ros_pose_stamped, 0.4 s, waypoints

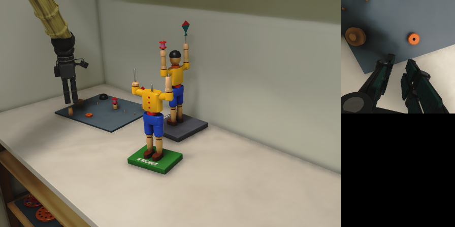R 785 -30 91, -1 -1 -100, -66 -75 1, 24. Base. Camera -172 -1106 598, 78 49 -39, 52 -85 -3
pose: {position: {x: 0.7852, y: -0.0298, z: 0.0915}, orientation: {x: 0.935, y: -0.353, z: -0.005, w: 0.005}}
gripper: {position: 0.0244}
base: {forward: 0.0000, left: 0.0000, turn_left: 0.000}

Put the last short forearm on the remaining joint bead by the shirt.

pose: {position: {x: 0.7906, y: -0.0113, z: 0.0719}, orientation: {x: 0.935, y: -0.353, z: -0.002, w: 0.001}}
base: {forward: 0.0000, left: 0.0002, turn_left: 0.000}
